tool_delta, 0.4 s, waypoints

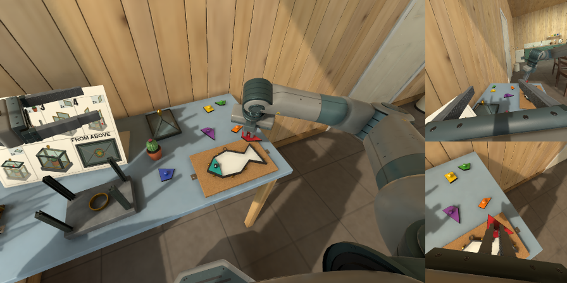R 142 503 487, 11 92 38, 95 1 -30, 14. L -334 287 388, 75 14 65, 66 1 -75, 128. Camera 599, 0 75 66, 100 0 0

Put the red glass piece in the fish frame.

R454528503487499528486 L500500500500500500500
